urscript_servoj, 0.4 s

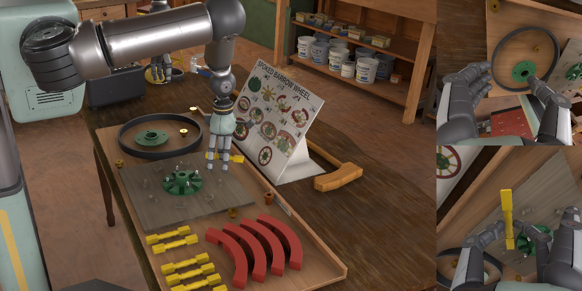R joints 102 9 -129 94 -54 8 -59, 517 -56 862, 2 -3 -100, -61 -80 1, 12, tips 0 -16 145, 23 95 136, 0 13 147, -23 89 139. L joints 117 66 -131 98 -70 22 -148, 476 409 958, -7 -23 -97, 5 -97 23, 64, tips 0 42 145, 23 -39 147, 0 -39 147, -23 -39 147. Torso joints 769. Base. Camera 20 -1168 1587, 34 80 -49, 92 -40 0
servoj([1.7788, 0.1524, -2.2449, 1.6358, -0.9414, 0.1404, -1.0258]) # right
rq_move(232) # right
set_thumb([0.000, -0.016, 0.145]) # right
set_index([0.023, 0.095, 0.136]) # right
set_middle([0.000, 0.013, 0.147]) # right
set_ring([-0.023, 0.089, 0.139]) # right
servoj([2.0493, 1.1558, -2.2895, 1.7018, -1.2187, 0.3851, -2.5804]) # left
rq_move(126) # left
set_thumb([0.000, 0.042, 0.145]) # left
set_index([0.023, -0.039, 0.147]) # left
set_middle([0.000, -0.039, 0.147]) # left
set_ring([-0.023, -0.039, 0.147]) # left
set_torso([0.769])
set_base([0.000, 0.000, 0.0000])

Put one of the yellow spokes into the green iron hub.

servoj([1.8164, 0.0839, -2.2717, 1.7454, -0.8915, 0.1044, -1.5914]) # right
rq_move(255) # right
set_thumb([0.000, -0.012, 0.143]) # right
set_middle([0.000, 0.007, 0.145]) # right
set_ring([-0.023, 0.089, 0.140]) # right
servoj([2.0507, 1.1561, -2.2894, 1.7020, -1.2203, 0.3856, -2.5805]) # left
rq_move(125) # left
set_torso([0.768])
set_base([0.000, 0.000, -0.0003])
